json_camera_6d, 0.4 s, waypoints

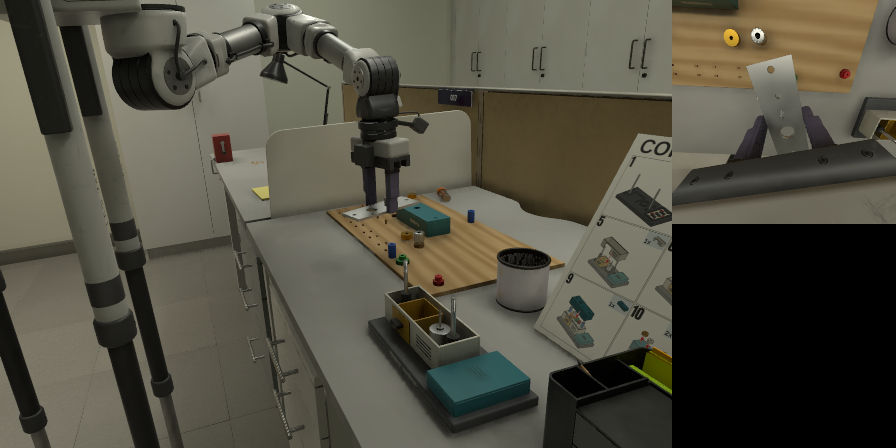R 84 -39 867, 7 94 33, 57 23 -79, 49. Base. Camera 382, -7 -94 -32
{"arm": {"position": [0.084, -0.039, 0.867], "rotation": [0.820, -0.244, 0.518, 0.567, 0.230, -0.791], "gripper": 0.049}, "base": [0.000, 0.000, 0.000]}

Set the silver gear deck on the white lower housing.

{"arm": {"position": [0.097, -0.006, 0.766], "rotation": [0.992, -0.030, -0.123, -0.107, 0.327, -0.939], "gripper": 0.044}, "base": [0.000, 0.000, 0.000]}
